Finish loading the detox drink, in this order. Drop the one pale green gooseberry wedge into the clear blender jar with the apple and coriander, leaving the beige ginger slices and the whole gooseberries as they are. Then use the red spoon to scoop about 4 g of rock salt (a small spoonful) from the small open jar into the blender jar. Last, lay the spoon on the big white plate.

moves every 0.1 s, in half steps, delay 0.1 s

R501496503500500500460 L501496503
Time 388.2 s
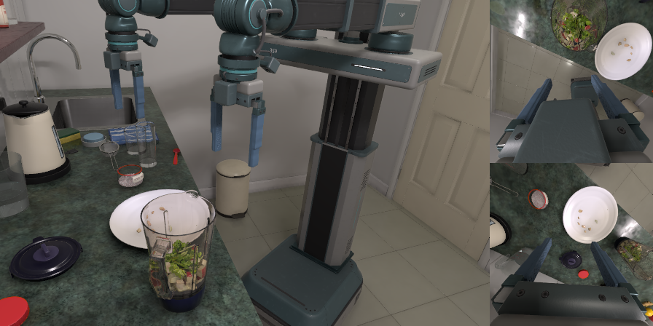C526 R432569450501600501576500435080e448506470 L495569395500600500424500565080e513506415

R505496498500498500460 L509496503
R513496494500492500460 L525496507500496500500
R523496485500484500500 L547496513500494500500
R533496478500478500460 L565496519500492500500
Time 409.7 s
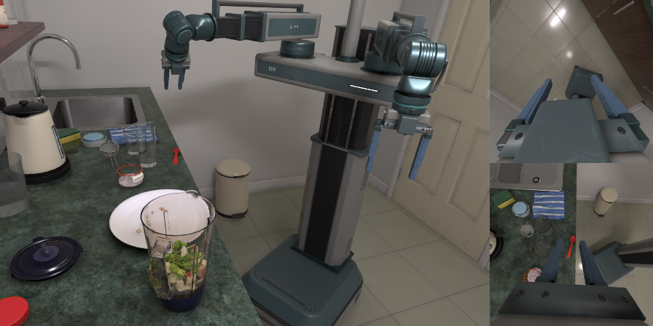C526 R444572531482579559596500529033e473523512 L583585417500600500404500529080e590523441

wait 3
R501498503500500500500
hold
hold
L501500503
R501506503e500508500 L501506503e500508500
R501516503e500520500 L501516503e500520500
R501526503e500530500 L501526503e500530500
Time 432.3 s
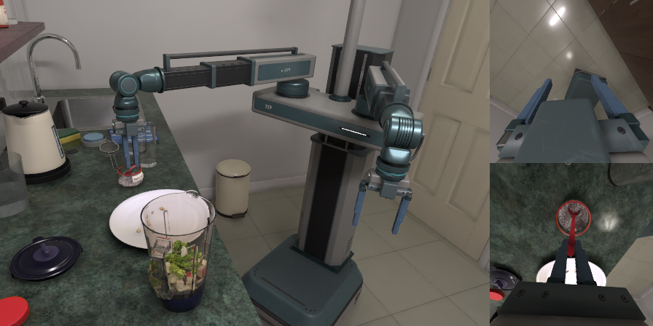C526 R421623481501600497585501552013e440560498 L583623417500600500404500529080e590560441

R511494487526500516500
R512488485528500517500
R513484481529500519500
R516478480531500520500
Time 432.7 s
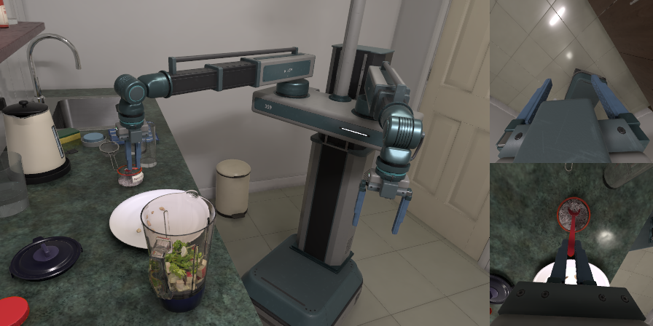C526 R423621478489598517585500552013e448560484 L583623417500600500404500529080e590560441

R515472482531500520500
R510468484532500518500
R508462490532500518500
R506458496531500520500
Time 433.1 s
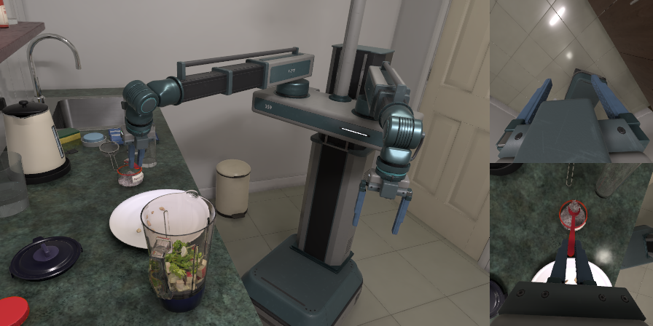C526 R425616474476589539585500552013e457560468 L583623417500600500404500529080e590560441

R503460499528500517500
R502464501521500512500
R501474503514500509500
R501484503507500505500
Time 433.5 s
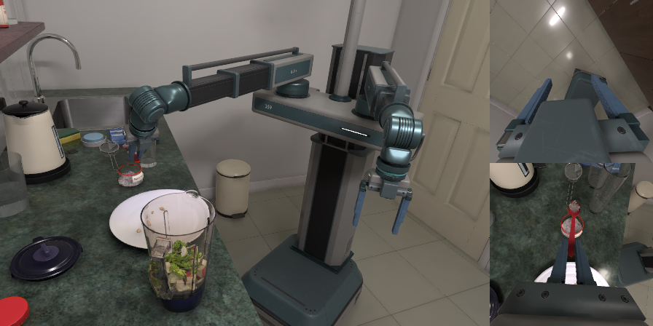C526 R426608473466577554585500553013e461560460 L583623417500600500404500529080e590560441

hold
hold
R501496503500500500500
hold
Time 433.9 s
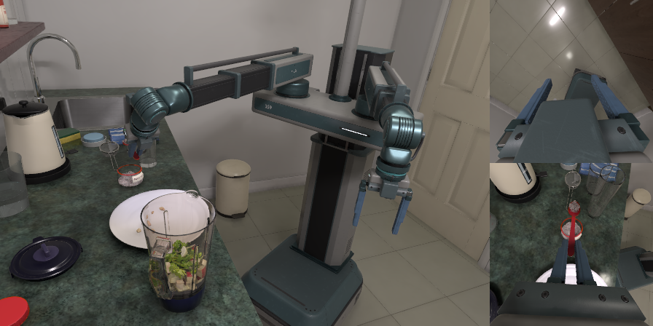C526 R426607473466576556585500553013e462560459 L583623417500600500404500529080e590560441

hold
hold
R499490502 L499492502
R499480502e499482497 L501480503e500482500
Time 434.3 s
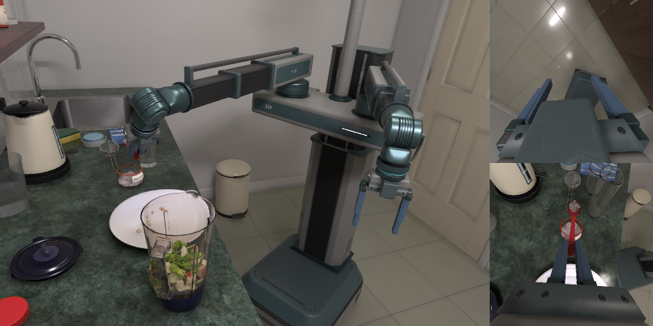C526 R426607473465575556585500553013e462559459 L583622417500600500404500529080e590559441

R501466503e498468499 L502466501e501468498
R501452503e501460498 L502452501e501460498
R501442503e502456494 L499442502e498456499
R500438500e503456492 L501438503e500456500
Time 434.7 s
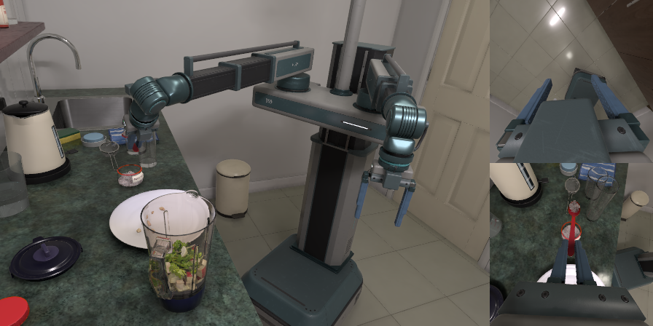C526 R426598473465575556585500553013e462551459 L583614417500600500404500529080e590551441

R500442500e502456494 L501440503e500456500
R501444503e501456498 L501440503e500456500
R501444503e501456498 L499438502e498456499
R501446503e500456500 L499440502e498456499
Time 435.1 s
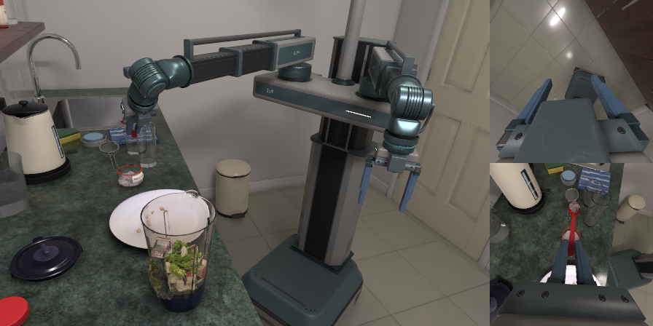C526 R426588473465574557585500553013e462541459 L583604417500600500404500529080e590541441

R501448503e500456500 L501440503e500456500
R501446503e500456500 L501440503e500456500
R501446503e501456498 L501440503e500456500
R501446503e501456498 L501440503e501456498
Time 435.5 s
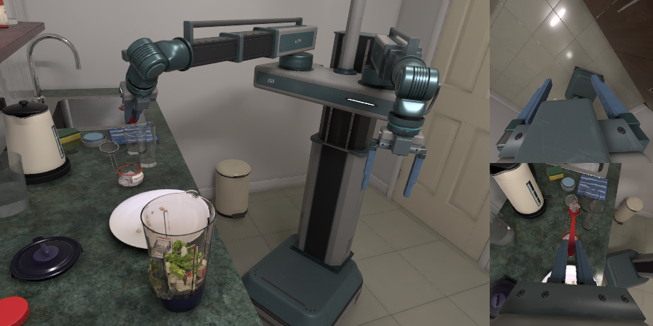C526 R426578473465574557585500553013e462531459 L583594417500600500404500529080e590531441

R501452503e497456501 L501446503e500456500
R501462503e496460505 L501456503e499460497
R499476502e497476503 L499474502e499476497
hold
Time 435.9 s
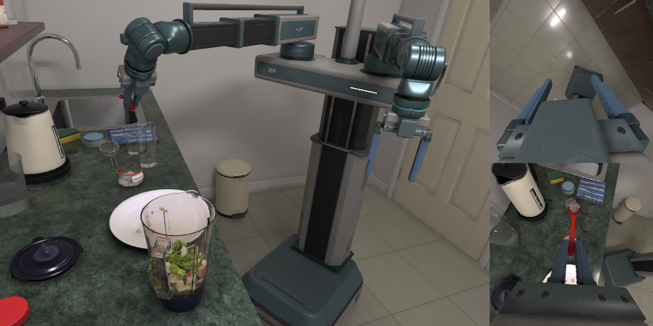C526 R426571473466576556585500552013e462523459 L583586417500600500404500529080e590523441

R499498502
hold
hold
R509496493500498500500
R518496481500494500500
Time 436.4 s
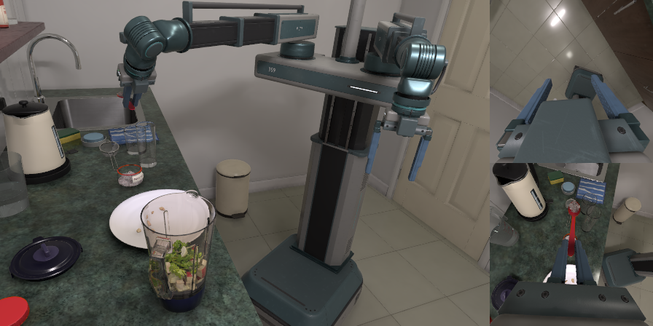C526 R426571473466575556585500553013e461523459 L583586417500600500404500529080e590523441

R528496463500490500500
R540496448500484500500
R550496431500480500500
R561498420500476500500
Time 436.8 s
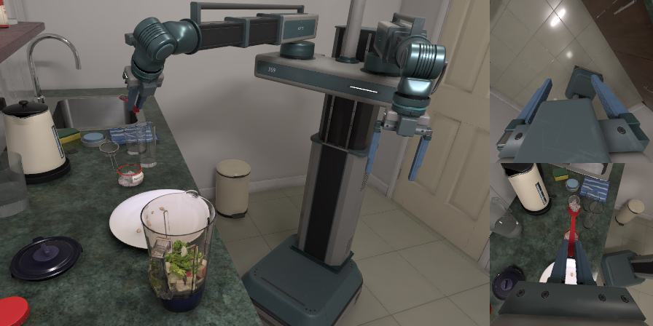C526 R433571463460575553580500560013e472523451 L583586417500600500404500529080e590523441

R565498415498474499500
R565498413498474499500
R564496412500474500500 L501496503
R564496412500472500500
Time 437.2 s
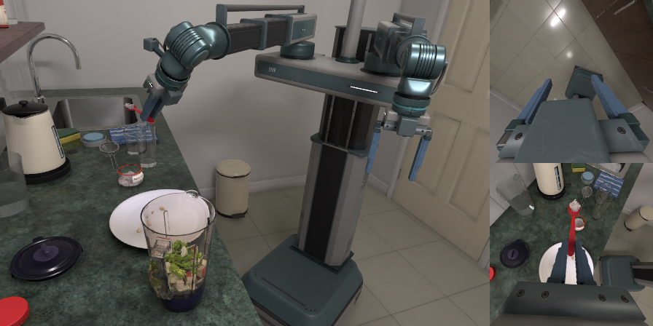C526 R446571444451575544567500574013e489523439 L583586417500600500404500529080e590523441

R564498412498472499500
R564498412498472499500
R562496410500472500500
R562496410500472500500
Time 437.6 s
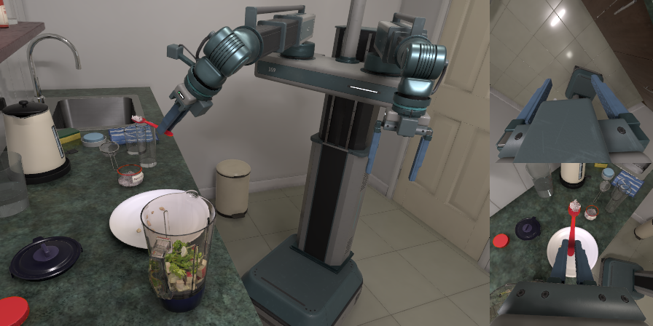C526 R460571425443575533550500587013e505523427 L583586417500600500404500529080e590523441

R562496410498472499500
R562496412498472499500
R560496409500470500500
R560498409500470500500
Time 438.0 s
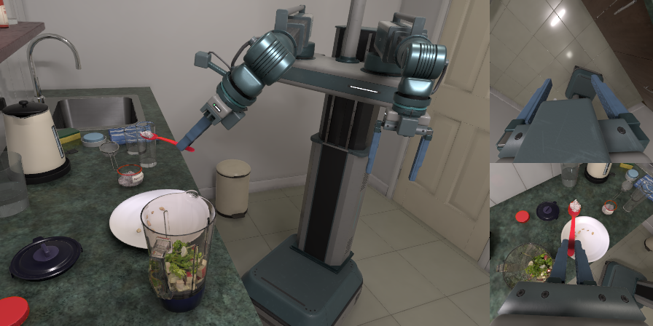C526 R474571405437575520531500595013e519523416 L583586417500600500404500529080e590523441

R559498408498470499500
R558500410499470497500
R550512420498472489500
R538526435497478478500
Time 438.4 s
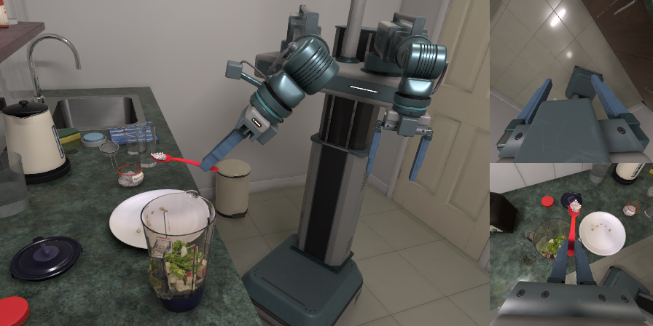C526 R487572384436577506509500600013e530523405 L583586417500600500404500529080e590523441

R519536464494488470500
R503536491489494466500
R495532507485496465500
R494524511480498467500
